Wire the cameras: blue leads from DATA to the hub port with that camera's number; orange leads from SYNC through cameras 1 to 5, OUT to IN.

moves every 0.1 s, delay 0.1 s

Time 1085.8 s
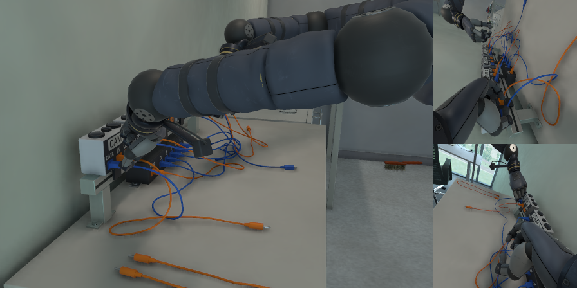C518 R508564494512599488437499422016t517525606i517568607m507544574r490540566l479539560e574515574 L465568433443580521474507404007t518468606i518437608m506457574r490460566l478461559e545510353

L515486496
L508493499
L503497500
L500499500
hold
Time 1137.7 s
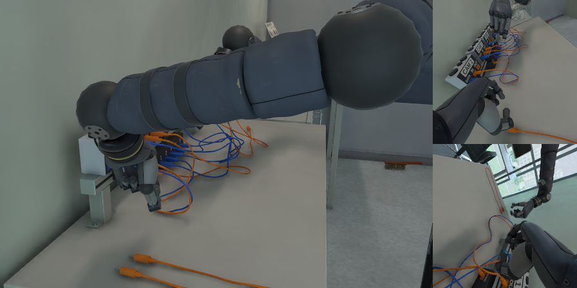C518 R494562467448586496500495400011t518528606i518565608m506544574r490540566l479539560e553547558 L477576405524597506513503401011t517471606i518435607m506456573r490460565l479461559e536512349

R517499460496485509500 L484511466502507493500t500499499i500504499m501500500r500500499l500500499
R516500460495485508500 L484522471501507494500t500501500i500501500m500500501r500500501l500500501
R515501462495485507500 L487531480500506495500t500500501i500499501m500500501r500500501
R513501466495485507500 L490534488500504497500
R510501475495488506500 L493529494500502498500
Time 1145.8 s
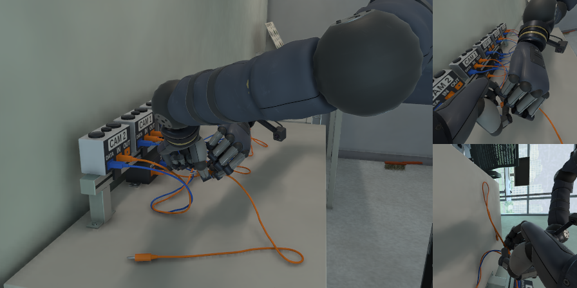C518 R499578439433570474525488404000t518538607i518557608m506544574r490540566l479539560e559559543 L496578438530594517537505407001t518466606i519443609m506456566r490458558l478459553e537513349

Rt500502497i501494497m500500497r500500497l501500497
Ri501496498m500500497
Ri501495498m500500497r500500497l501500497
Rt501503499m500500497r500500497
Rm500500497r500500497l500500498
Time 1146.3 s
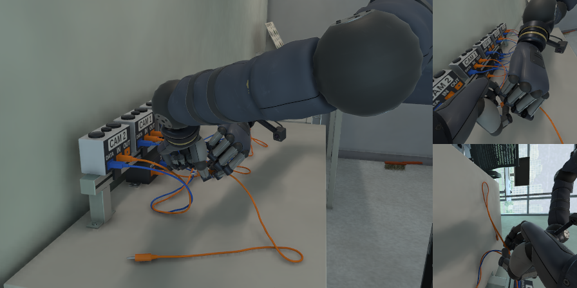C518 R499578439433570474525488404000t517537605i519554607m506544570r490540562l479539556e559559543 L496578439530594517537505407001t518466606i519443609m506456566r490458558l478459553e537513349

Rm500500497r500500497l500500498 Li500502499
Rm500500497l500501498 Lt500499500i500501500
Rm500500497r500501497l500501498 Lt500501500i500499500
Rm500500497l500501498 Lt500503500i500498500
Lt500504500i500497499
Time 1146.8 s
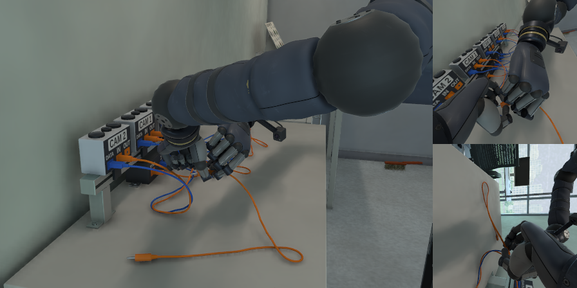C518 R499578439433570474525488404000t517537605i519554607m507544565r490541558l479540552e559559543 L496578438530594517537505407003t518467606i519441609m506456566r490458558l478459553e537513349

Rm500501498r499501499l500501499 Lt500505500i500496499
Lt499507500i499489499m500501504r500502503l501501502
Lt499505500i499491500m500501505r500501504l500501504
Rt500504499r500502499l500501499 Li499495500m500500506r500500504l500500503
Lm500500504r500499503l500500503
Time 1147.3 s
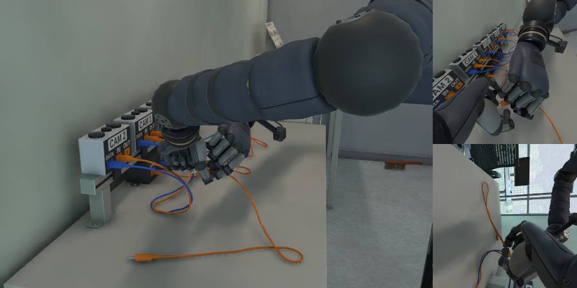C518 R499578439433570474525488404000t518537605i519554607m507545563r490542556l478542551e559559543 L496578438530594517537505407016t517475606i518431608m506457571r490459562l478460556e537513349

Lr500500502
Lm500500501r500500502
L500499499m500500501l500500501
L496492493r500501501
L492484483499500501500r500501501l501501501
L487481468498500503500
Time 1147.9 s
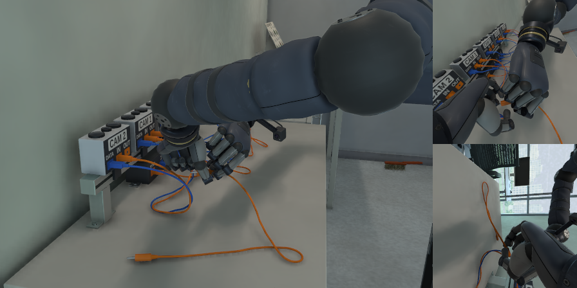C518 R499578439433570474525488404000t517537606i519554608m507545563r490543556l478542551e559559543 L495576436530594517537505407016t517475606i517431608m506457574r490459565l478460559e538511348

R500499500500501500500 L485482455498500503500
R501497502500505499500 L483484448498500503500
R499493504500510499500 L484487446498500503500
R489488507500516499500 L485490446498500503500
R478485509500519498500 L485492445498500503500
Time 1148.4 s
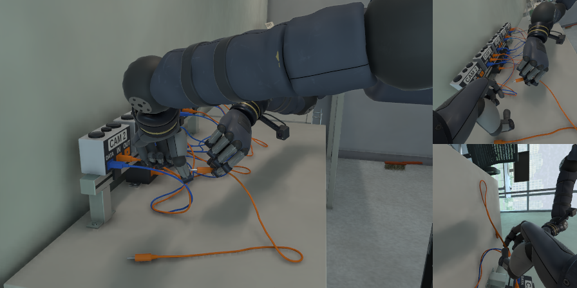C518 R498576440432570481515488402000t517537606i519554608m507545563r490543556l478542551e562563540 L487568411524596514537504407016t517475606i517431608m506457574r490460566l479461559e548504342

R470485509500520498500 L485494445497500503500
R466489509501519498500e490495481 L485495445497500504500
R464496509500516498500e482487491 L486496448498500503500
R465500509500513499500e478482499 L487496451498500503500
R474504507500508500500e483485501 L490497463497500503500
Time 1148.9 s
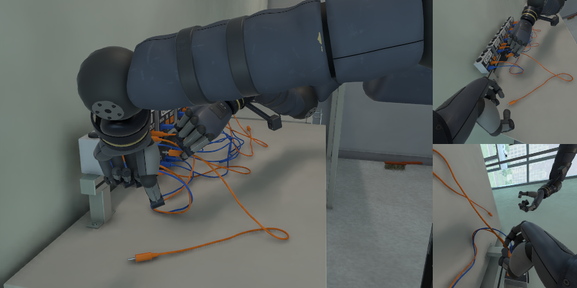C518 R481571446432573504481488403000t517537606i519554608m507545563r490543556l478542551e555559533 L479565382518598510537503407016t517475606i517431608m506457574r490460566l479461559e551501340

R484504504500504500500e490489502 L494498476
R492503503500502500500e494492503 L498499489499500501500
R496501502e495494504
Re497497503
R499501501
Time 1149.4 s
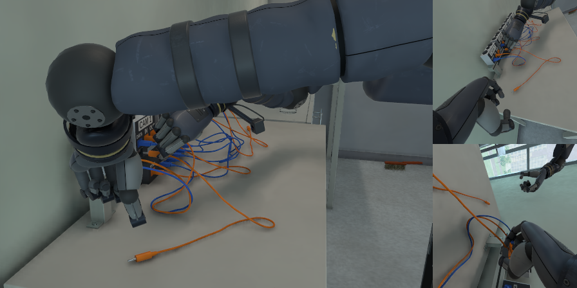C518 R475573448432573508475488404000t517537606i519554608m507545563r490543556l478542551e552554534 L477564373516598508537502407016t517475606i517431608m506457574r490460566l479461559e551501340

R500500500
hold
hold
hold
R495500501e495495501 L500500500
R489500503499501499500e491489503
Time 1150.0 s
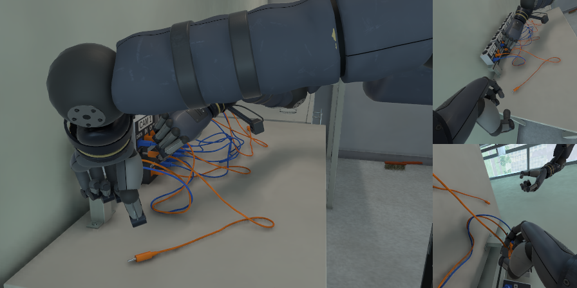C518 R475573448433573508475488404000t517537606i519554608m507545563r490543556l478542551e551554534 L476564373516598508537502407016t517475606i517431608m506457574r490460566l479461559e551501340

R487499504499501498500e489486503
R488500503499500498500e490487503
R490500502e491488503
R492499502500500499500e492490503
Re495494502
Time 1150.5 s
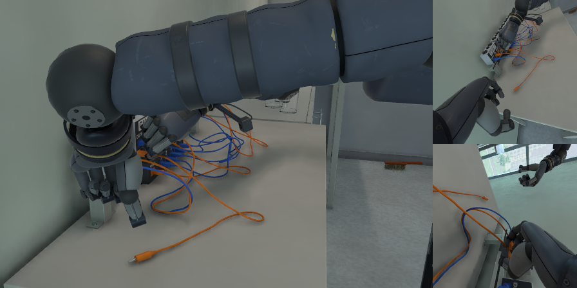C518 R468573449434575508474488404000t517537606i519554608m507545563r490543556l478542551e546547536 L476564373516598508537502407016t517475606i517431608m506457574r490460566l479461559e551501340

hold
hold
R500500501
hold
hold
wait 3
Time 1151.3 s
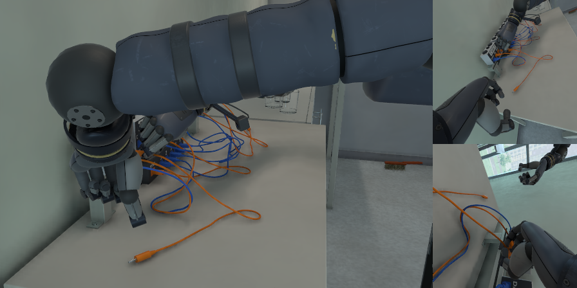C518 R468573449435575508474488404000t517537606i519554608m507545563r490543556l478542551e545547536 L476564373516598508537502407016t517475606i517431608m506457574r490460566l479461559e551501340

R497500501t501506498i501494497
R494500502500500499500t501506497e495491502
R491499503i501493496e492487504
R490500504e492487504
R488500506e493489503
R487501507e494489503
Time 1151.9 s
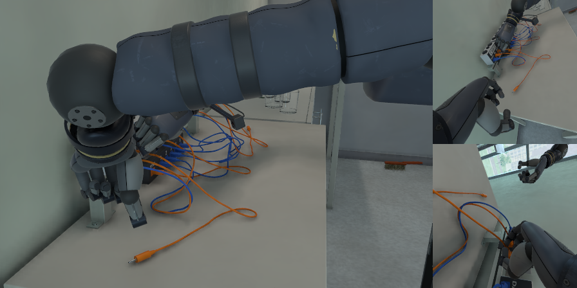C518 R465573450435576508474488404000t518538605i519554607m507545563r490543556l478542551e542542537 L477564372516598508537502407016t517475606i517431608m506457574r490460566l479461559e551501340

R487501507500501501500e494489502
R486501509e494489502
R486501509
R487501510 L497501502
hold
